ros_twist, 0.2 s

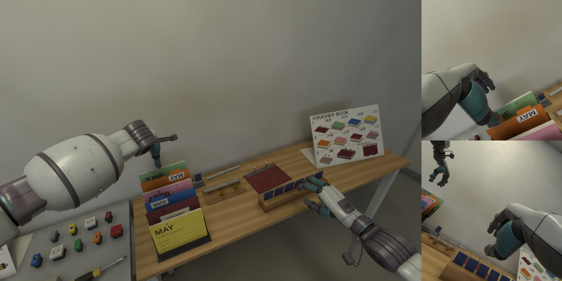R 497 -426 225, 82 -4 -57, 57 -3 82, 33, tips 22 32 154, 33 85 155, 9 85 154. L 885 6 347, 24 -3 -97, -96 10 -24, 66, tips 22 -10 153, 34 -94 155, 9 -97 155. Base. Camera 187 51 822, 77 -32 -55, -45 -89 -10

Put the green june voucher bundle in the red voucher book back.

right_twist: {linear: {x: 0.000, y: 0.000, z: 0.000}, angular: {x: 0.00, y: 0.00, z: 0.00}}
right_gripper: {position: 0.033}
right_thumb: {thumb_x: 0.000, thumb_y: 0.000, thumb_z: 0.000}
right_index: {index_x: 0.000, index_y: 0.000, index_z: 0.000}
right_middle: {middle_x: 0.000, middle_y: 0.000, middle_z: 0.000}
left_twist: {linear: {x: 0.018, y: -0.017, z: -0.068}, angular: {x: 0.05, y: 0.11, z: 0.04}}
left_gripper: {position: 0.053}
left_thumb: {thumb_x: 0.000, thumb_y: -0.035, thumb_z: -0.002}
left_index: {index_x: 0.000, index_y: 0.017, index_z: 0.000}
left_middle: {middle_x: 0.000, middle_y: 0.004, middle_z: 0.000}
cmd_vel: {linear: {x: 0.000, y: 0.000}, angular: {z: 0.00}}
